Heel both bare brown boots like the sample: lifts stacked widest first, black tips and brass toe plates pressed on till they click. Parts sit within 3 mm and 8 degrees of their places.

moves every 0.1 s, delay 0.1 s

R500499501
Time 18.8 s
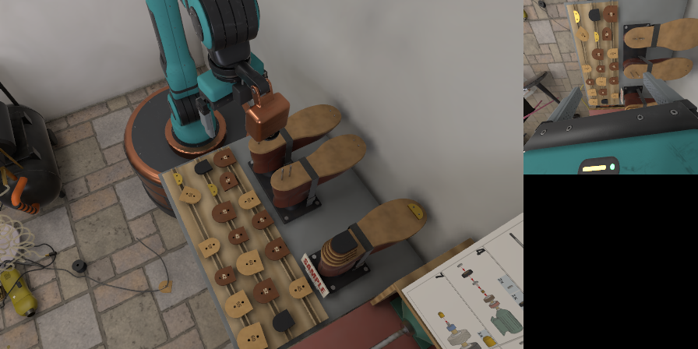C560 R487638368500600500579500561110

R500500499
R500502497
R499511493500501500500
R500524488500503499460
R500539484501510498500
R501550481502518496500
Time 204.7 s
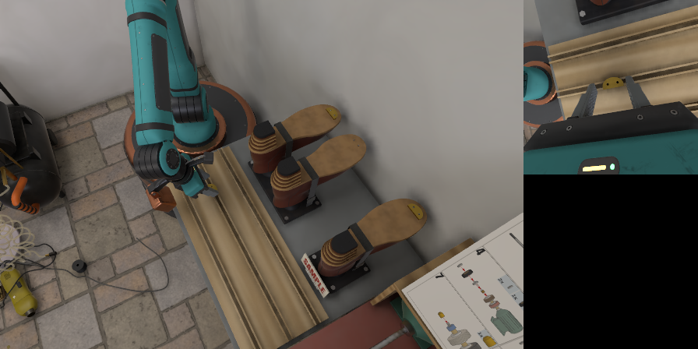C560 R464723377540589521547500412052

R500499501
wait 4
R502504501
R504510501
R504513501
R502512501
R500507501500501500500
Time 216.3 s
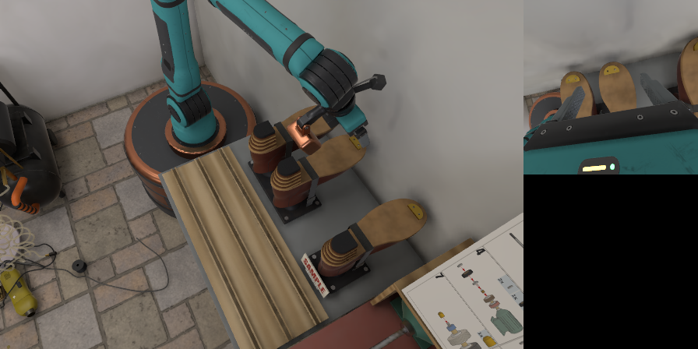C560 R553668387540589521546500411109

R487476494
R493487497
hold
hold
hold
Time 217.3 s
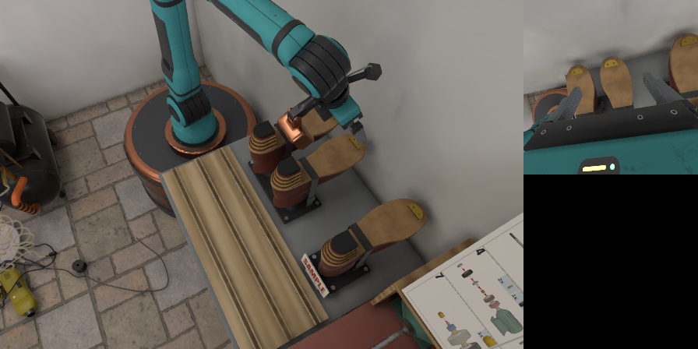C560 R549660384540589521546500411109

hold
hold
hold
hold
hold
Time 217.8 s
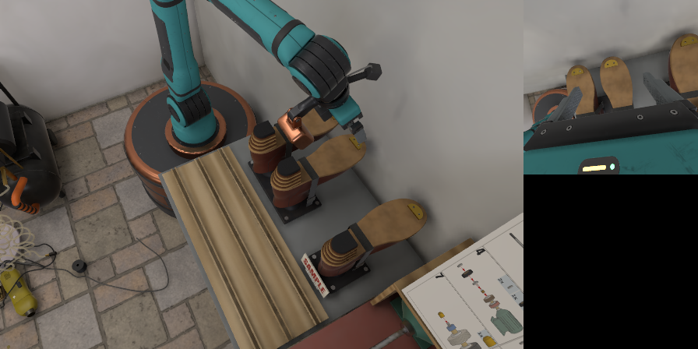C560 R549660384540589521546500411109

done
